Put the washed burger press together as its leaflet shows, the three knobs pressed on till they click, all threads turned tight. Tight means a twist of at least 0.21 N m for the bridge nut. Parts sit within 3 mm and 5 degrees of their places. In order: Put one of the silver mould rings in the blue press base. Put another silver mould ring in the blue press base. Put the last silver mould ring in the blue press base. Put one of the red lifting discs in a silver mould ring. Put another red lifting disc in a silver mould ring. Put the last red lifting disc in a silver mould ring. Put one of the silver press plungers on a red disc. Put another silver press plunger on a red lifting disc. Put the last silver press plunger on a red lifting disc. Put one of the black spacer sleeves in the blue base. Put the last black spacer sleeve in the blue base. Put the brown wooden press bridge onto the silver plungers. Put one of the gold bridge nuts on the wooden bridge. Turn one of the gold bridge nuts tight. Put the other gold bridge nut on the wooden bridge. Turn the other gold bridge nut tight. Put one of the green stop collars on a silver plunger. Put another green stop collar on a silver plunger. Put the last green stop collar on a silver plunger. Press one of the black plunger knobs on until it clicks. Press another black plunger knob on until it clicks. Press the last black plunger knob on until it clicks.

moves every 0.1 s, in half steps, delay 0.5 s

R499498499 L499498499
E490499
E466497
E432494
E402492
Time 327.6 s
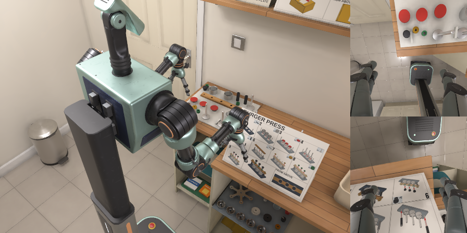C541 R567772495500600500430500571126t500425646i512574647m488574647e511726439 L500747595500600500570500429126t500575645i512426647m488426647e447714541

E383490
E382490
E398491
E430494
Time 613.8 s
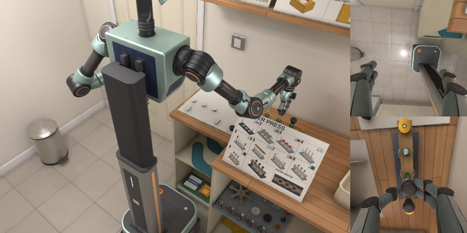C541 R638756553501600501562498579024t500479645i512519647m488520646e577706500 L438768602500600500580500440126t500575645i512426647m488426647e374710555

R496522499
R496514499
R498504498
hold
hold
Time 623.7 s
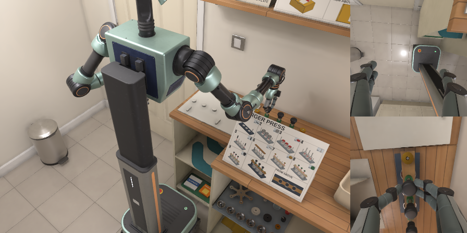C541 R623760563502600502562497579023t500480645i512519646m488520646e568714505 L438768602500600500580500440126t500575645i512426647m488426647e374710555

R498510498
R498514498
R498518498
R500524498t500521492i500482494m500481493
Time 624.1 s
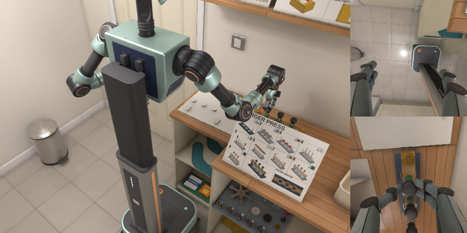C541 R623761563503600502562497579023t500480645i512519646m488520646e568714505 L438768602500600500580500440126t500575645i512426647m488426647e374710555

R500528498
R502502500500500500500
R500502498500500502500
Rt500522491m500482494
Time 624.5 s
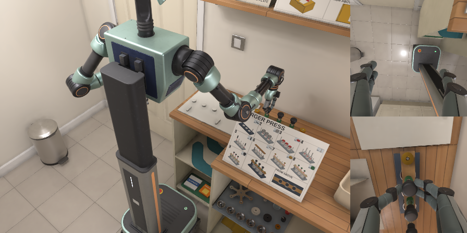C541 R623762563504600503562495579023t500480644i512519646m488521646e567714505 L438768602500600500580500440126t500575645i512426647m488426647e374710555

R500504498
hold
hold
R499504496t500518493i500485495m500485495
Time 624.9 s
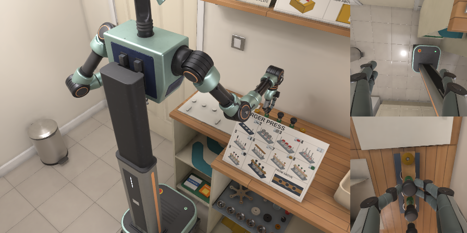C541 R623762564504600503562495579023t500480644i512519646m488521646e567714505 L438768601500600500580500440126t500575645i512426647m488426647e374710555

R499502496t500507498i500494499m500494499
Rt500499500i500501500m500501500
Rt500498500i500502500m500502500
Rt500497500i500503500m500503500
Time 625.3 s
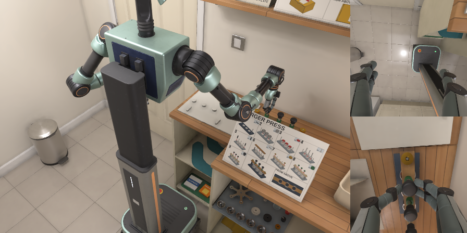C541 R623762564503600503562496579023t500480644i512519646m488521646e567714505 L438768602500600500580500440126t500575645i512426647m488426647e374710555

R498502498t500496500i500504500m500504500
R498498498i500504500m500502500
R500478498t500489501i500511500m500510500
R501452494t500486501i500514500m500513500
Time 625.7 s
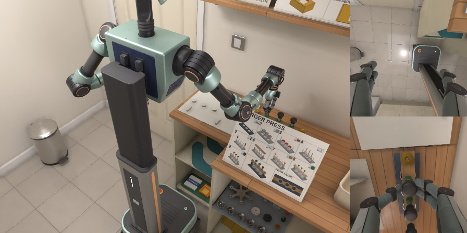C541 R623762564503600503562496579026t500479645i512520647m488522647e567714504 L438768602500600500580500440126t500575645i512426647m488426647e374710555

R508442469500502502500
R521446436
R530458415497500504500
R531472407
